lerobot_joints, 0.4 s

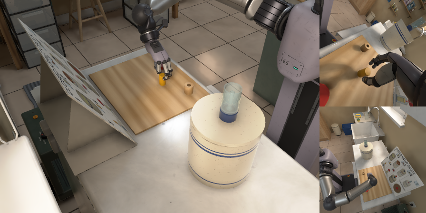R joints 121 70 56 93 -44 -74 -77, 450 -245 56, 0 0 -100, -1 100 0, 36, tips 13 15 104, 20 64 105, 5 64 105, -8 34 55. Torso joints 685. Base. Camera 875 481 684, -36 -64 -68, -86 51 -2
{"j1.pos": 120.5, "j2.pos": 70.0, "j3.pos": 56.3, "j4.pos": 93.3, "j5.pos": -44.0, "j6.pos": -74.5, "j7.pos": -77.4, "grip.pos": 44, "thumb_x.pos": 12.6, "thumb_y.pos": 15.3, "thumb_z.pos": 104.3, "index_x.pos": 20.1, "index_y.pos": 63.7, "index_z.pos": 105.5, "middle_x.pos": 4.9, "middle_y.pos": 63.6, "middle_z.pos": 105.0, "ring_x.pos": -8.5, "ring_y.pos": 33.7, "ring_z.pos": 55.5, "t1.pos": 685.5, "forward.pos": 0.0, "left.pos": 0.0, "turn_left.pos": 0.0}

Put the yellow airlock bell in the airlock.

{"j1.pos": 118.2, "j2.pos": 70.5, "j3.pos": 58.2, "j4.pos": 93.5, "j5.pos": -44.9, "j6.pos": -74.1, "j7.pos": -77.5, "grip.pos": 43, "thumb_x.pos": 12.6, "thumb_y.pos": 17.3, "thumb_z.pos": 104.3, "index_x.pos": 20.1, "index_y.pos": 61.3, "index_z.pos": 105.5, "middle_x.pos": 4.9, "middle_y.pos": 61.7, "middle_z.pos": 105.0, "ring_x.pos": -8.5, "ring_y.pos": 33.8, "ring_z.pos": 55.8, "t1.pos": 684.9, "forward.pos": 0.0, "left.pos": 0.0, "turn_left.pos": 0.0}
